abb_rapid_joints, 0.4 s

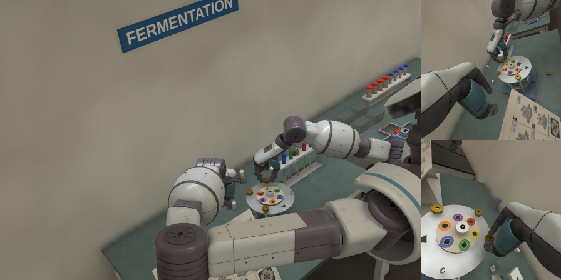R joints 54 29 -44 106 47 -76 6, 675 -17 219, 0 0 -100, 71 71 0, 10, tips 23 37 153, 23 79 155, 9 56 78. L joints 126 69 -123 121 90 -40 2, 582 247 328, -1 0 -100, -67 74 1, 18, tips 21 -31 153, 23 -85 155, 9 -54 93. Torso joints 543. Base. Camera -386 929 1378, 70 -46 -55, -61 -78 -12
T_ROB_R: MoveAbsJ [53.9,28.9,-44.2,106.2,47.2,-76.5,6.2], vmax, fine, tool0;
T_ROB_R: g_MoveTo 9.6;
T_ROB_R: Set_thumb [22.9,37.4,153.0];
T_ROB_R: Set_index [23.2,78.6,155.0];
T_ROB_R: Set_middle [8.7,56.1,78.4];
T_ROB_L: MoveAbsJ [125.7,69.4,-122.9,121.1,90.0,-39.6,1.9], vmax, fine, tool0;
T_ROB_L: g_MoveTo 18.5;
T_ROB_L: Set_thumb [21.2,-30.8,153.1];
T_ROB_L: Set_index [22.7,-85.3,154.9];
T_ROB_L: Set_middle [8.6,-54.0,93.0];
Set_torso [542.9];
Set_base [0.0,0.0,0.0];

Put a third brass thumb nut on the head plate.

T_ROB_R: MoveAbsJ [53.4,28.8,-44.4,105.8,46.8,-75.8,5.9], vmax, fine, tool0;
T_ROB_R: g_MoveTo 0.0;
T_ROB_R: Set_thumb [24.1,50.3,149.8];
T_ROB_R: Set_index [25.3,65.5,151.0];
T_ROB_R: Set_middle [8.7,55.5,79.0];
T_ROB_L: MoveAbsJ [125.7,69.4,-122.9,121.1,90.1,-39.6,1.9], vmax, fine, tool0;
T_ROB_L: g_MoveTo 18.3;
T_ROB_L: Set_thumb [21.5,-30.8,153.1];
T_ROB_L: Set_index [22.6,-85.1,154.9];
T_ROB_L: Set_middle [8.6,-54.1,93.2];
Set_base [0.0,0.1,0.0];
